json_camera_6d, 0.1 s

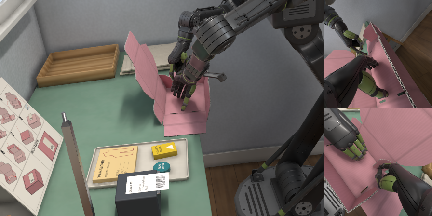R 94 -132 1918, 38 85 37, -88 45 -14, 0, tips 33 78 95, 28 109 122, 5 40 64, -9 38 59, -22 38 55. L 78 -25 1781, -28 85 45, 3 48 -88, 84, tips 14 2 124, 21 -96 125, 4 -96 125, -12 -97 122, -28 -96 107. Base. Camera 1598, -14 -88 -46
{"right": {"position": [0.094, -0.132, 1.918], "rotation": [0.286, 0.274, -0.918, -0.881, 0.452, -0.140], "gripper": 0.000, "thumb": [0.033, 0.078, 0.095], "index": [0.028, 0.109, 0.122], "middle": [0.005, 0.040, 0.064], "ring": [-0.009, 0.038, 0.059], "little": [-0.022, 0.038, 0.055]}, "left": {"position": [0.078, -0.025, 1.781], "rotation": [0.960, 0.231, 0.159, 0.030, 0.480, -0.877], "gripper": 0.084, "thumb": [0.014, 0.002, 0.124], "index": [0.021, -0.096, 0.125], "middle": [0.004, -0.096, 0.125], "ring": [-0.012, -0.097, 0.122], "little": [-0.028, -0.096, 0.107]}, "base": [0.000, 0.000, 0.000]}

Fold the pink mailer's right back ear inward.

{"right": {"position": [0.070, -0.121, 1.904], "rotation": [0.281, 0.276, -0.919, -0.884, 0.446, -0.136], "gripper": 0.000, "thumb": [0.032, 0.078, 0.095], "index": [0.029, 0.110, 0.121], "middle": [0.005, 0.040, 0.064], "ring": [-0.009, 0.038, 0.058], "little": [-0.022, 0.037, 0.054]}, "left": {"position": [0.079, -0.017, 1.783], "rotation": [0.961, 0.231, 0.152, 0.031, 0.456, -0.889], "gripper": 0.083, "thumb": [0.015, 0.002, 0.125], "index": [0.024, -0.095, 0.126], "middle": [0.004, -0.096, 0.125], "ring": [-0.013, -0.096, 0.121], "little": [-0.028, -0.097, 0.106]}, "base": [0.000, 0.000, 0.000]}
